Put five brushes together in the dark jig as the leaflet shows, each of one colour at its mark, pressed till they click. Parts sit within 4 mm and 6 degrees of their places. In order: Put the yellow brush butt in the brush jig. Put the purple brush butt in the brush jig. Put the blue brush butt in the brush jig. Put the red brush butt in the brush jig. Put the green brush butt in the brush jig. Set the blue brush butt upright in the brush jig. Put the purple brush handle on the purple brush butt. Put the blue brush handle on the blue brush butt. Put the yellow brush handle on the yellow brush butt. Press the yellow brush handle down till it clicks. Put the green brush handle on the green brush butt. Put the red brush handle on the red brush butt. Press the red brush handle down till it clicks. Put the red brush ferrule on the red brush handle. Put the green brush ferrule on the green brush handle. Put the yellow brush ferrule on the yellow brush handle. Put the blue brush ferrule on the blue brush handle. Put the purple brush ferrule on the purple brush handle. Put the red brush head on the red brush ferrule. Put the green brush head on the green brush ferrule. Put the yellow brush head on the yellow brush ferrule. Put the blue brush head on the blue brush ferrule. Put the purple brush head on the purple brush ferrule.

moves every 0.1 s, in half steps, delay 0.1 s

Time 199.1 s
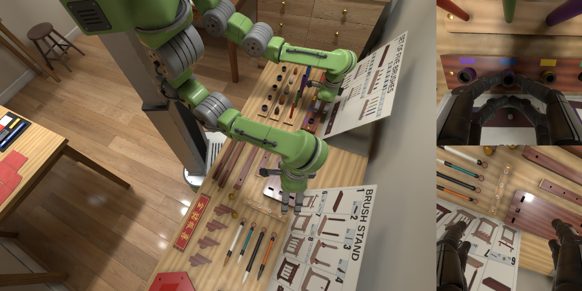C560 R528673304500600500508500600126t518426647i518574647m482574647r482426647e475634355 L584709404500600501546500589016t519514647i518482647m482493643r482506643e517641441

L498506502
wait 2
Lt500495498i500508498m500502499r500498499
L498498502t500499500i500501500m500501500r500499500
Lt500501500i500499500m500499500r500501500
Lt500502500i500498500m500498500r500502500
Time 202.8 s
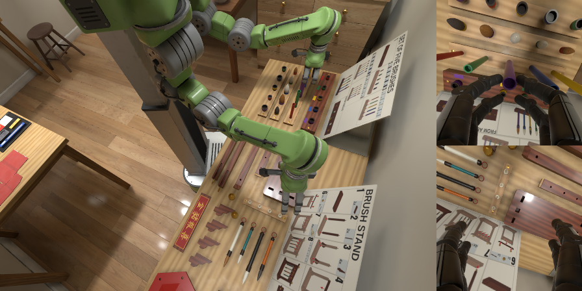C560 R528673304500600500508500600126t518426647i518574647m482574647r482426647e475634355 L572687429500600500529500596019t519517646i518482647m482483647r482517647e502644456

Lt500474486i500537478m500535479r500465478
Lt500466478i500545467m500542469r500458468
Lt500468480i500544469m500534475r500466474
Lt500467480i500545469m500534475r500465474
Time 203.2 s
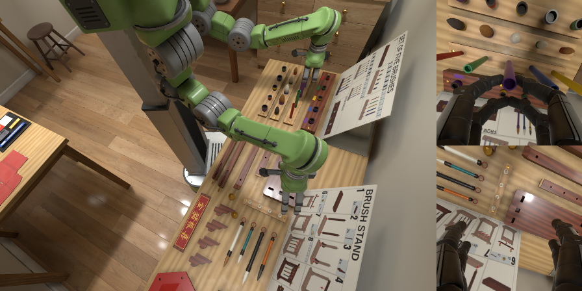C560 R528673304500600500508500600126t518426647i518574647m482574647r482426647e475634355 L572687429500600500529500596013t519514645i518485645m482495641r482505642e502644456

L498496502i500545468
L498494502
L498484502
L498470502
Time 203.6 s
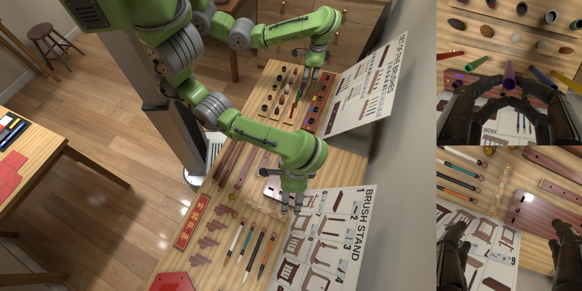C560 R528673304500600500508500600126t518426647i518574647m482574647r482426647e475634355 L572686429500600500529500596013t519513645i518485645m482495642r482504642e502643456

L498452502
L498442498
L499452482500502500500
L502470462500504500500
